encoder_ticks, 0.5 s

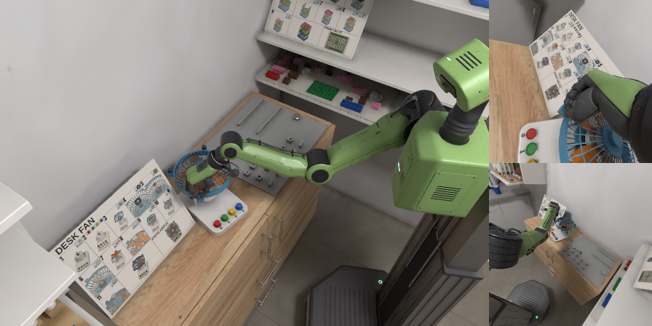R joints 49 -12 64 -76 -13, 705 -15 991, 2 0 -100, 94 34 2, 6, tips 15 36 124, 23 56 125, 6 57 125, -11 43 56. Torso joints 756. Base. Camera 444 761 2041, 10 -66 -74, -99 -16 1
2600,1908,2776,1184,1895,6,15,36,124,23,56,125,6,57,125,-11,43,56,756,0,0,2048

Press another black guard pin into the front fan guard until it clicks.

2598,1909,2763,1195,1895,0,16,58,115,22,45,120,6,44,118,-11,43,56,756,0,0,2048
